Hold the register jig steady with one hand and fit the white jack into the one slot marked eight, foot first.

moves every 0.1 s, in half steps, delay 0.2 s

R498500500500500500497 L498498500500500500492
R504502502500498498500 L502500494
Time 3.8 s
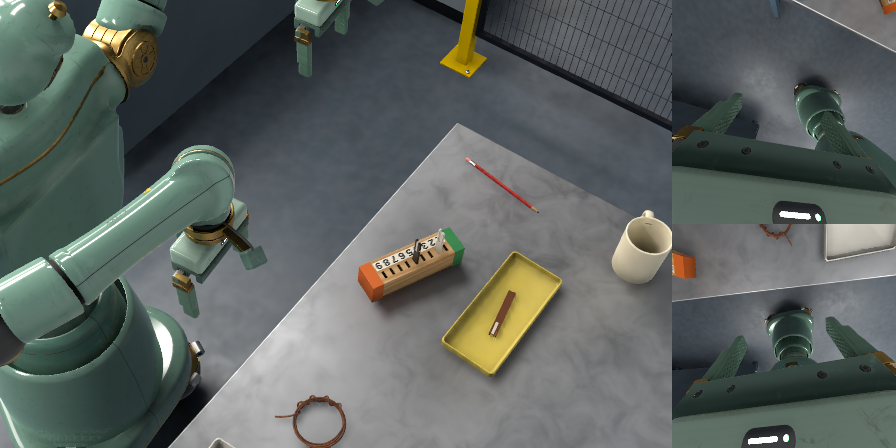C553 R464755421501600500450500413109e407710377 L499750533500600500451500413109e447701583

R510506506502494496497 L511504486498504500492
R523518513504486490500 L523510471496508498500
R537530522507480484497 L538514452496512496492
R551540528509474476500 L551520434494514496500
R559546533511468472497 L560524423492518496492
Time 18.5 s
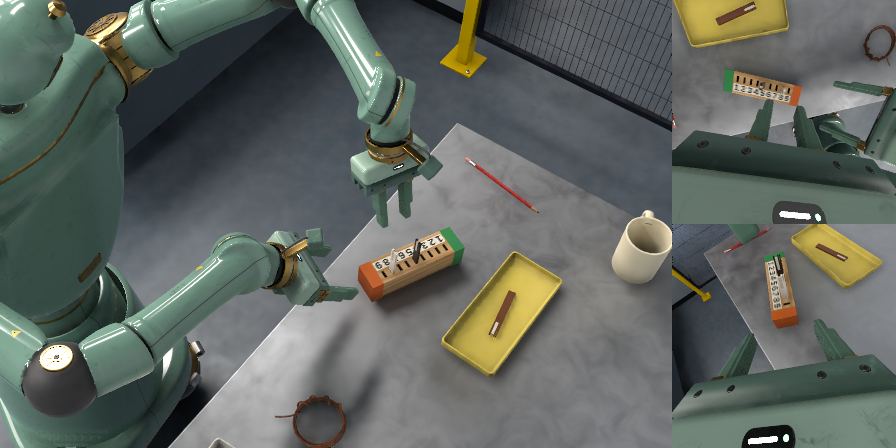C553 R509789447568564535547500411080e420743378 L528770461511597477412499452030e487716537

hold
hold
hold
hold
hold
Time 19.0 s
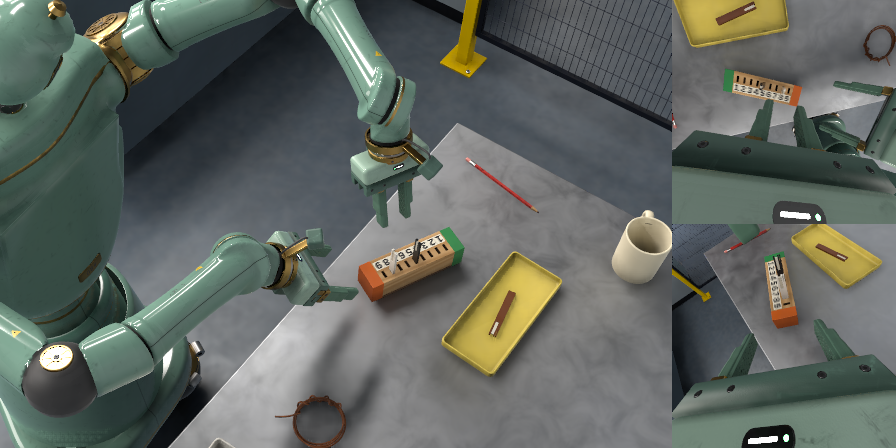C553 R509789447568564535547500411080e420743378 L528770461511597477412499452030e487716537

done
